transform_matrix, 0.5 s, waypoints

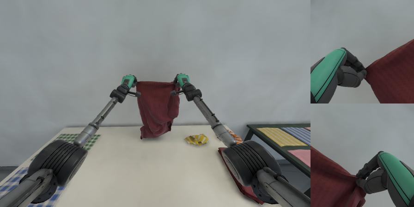R 810 -142 1366, 90 17 -40, 40 8 91, 0, tips 15 36 124, 22 48 125, 5 50 126, -13 47 122, -28 49 110. L 811 137 1357, 89 -18 -41, -41 8 -91, 0, tips 17 -49 120, 16 -61 126, 4 -47 121, -12 -49 122, -28 -52 109. Base. Head 0 26. Camera 93 0 1546, 90 0 -44, 0 -100 0
right matrix: -0.194 0.396 0.897 0.810 0.981 0.083 0.175 -0.142 -0.005 0.914 -0.405 1.366; gripper: 0.000; thumb: 0.015 0.036 0.124; index: 0.022 0.048 0.125; middle: 0.005 0.050 0.126; ring: -0.013 0.047 0.122; little: -0.028 0.049 0.110
left matrix: -0.198 -0.406 0.892 0.811 -0.980 0.082 -0.180 0.137 0.000 -0.910 -0.415 1.357; gripper: 0.000; thumb: 0.017 -0.049 0.120; index: 0.016 -0.061 0.126; middle: 0.004 -0.047 0.121; ring: -0.012 -0.049 0.122; little: -0.028 -0.052 0.109
base: 0.000 0.000 0.000
head: -0.001 0.450

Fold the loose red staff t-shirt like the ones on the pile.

right matrix: -0.194 0.421 0.886 0.795 0.981 0.090 0.172 -0.142 -0.008 0.903 -0.430 1.342; thumb: 0.019 0.071 0.107; index: 0.018 0.028 0.114; middle: 0.004 0.041 0.120; little: -0.028 0.049 0.109
left matrix: -0.197 -0.438 0.877 0.794 -0.980 0.086 -0.177 0.137 0.002 -0.895 -0.446 1.334; thumb: 0.019 -0.070 0.108; index: 0.019 -0.037 0.117; middle: 0.005 -0.046 0.120
